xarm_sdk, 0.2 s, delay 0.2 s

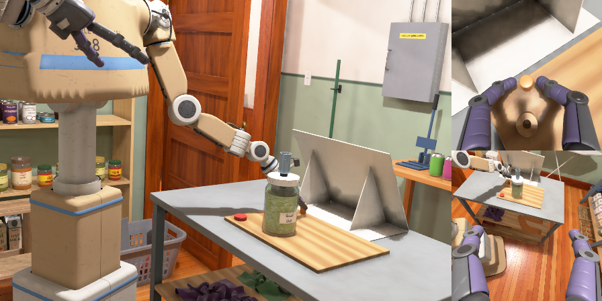R 353 -233 498, 27 75 -60, 96 -26 10, 126, tips 0 -74 146, 0 74 147. L 465 545 46, 60 36 -71, 52 -86 0, 30, tips 0 23 146, 0 -23 147. Base. Camera 982 -933 530, -48 86 -20, 87 50 7
right.set_servo_cartesian([352.7, -232.9, 497.9, 170.2, -52.5, 82.4])
right.set_gripper_position(850)
right.move_thumb(0.0, -74.4, 146.1)
right.move_index(0.0, 73.6, 146.7)
left.set_servo_cartesian([465.1, 544.8, 45.9, -180.0, -44.5, 31.0])
left.set_gripper_position(199)
left.move_thumb(0.0, 22.8, 146.3)
left.move_index(0.0, -23.4, 146.9)
base.move(0.0, 0.0, 0.0)

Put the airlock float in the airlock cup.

right.set_servo_cartesian([352.9, -232.8, 497.9, 170.1, -52.5, 82.5])
left.set_servo_cartesian([465.3, 544.9, 45.9, -180.0, -44.5, 31.0])
left.set_gripper_position(9)
left.move_thumb(0.0, 9.5, 143.2)
left.move_index(0.0, -5.4, 142.4)
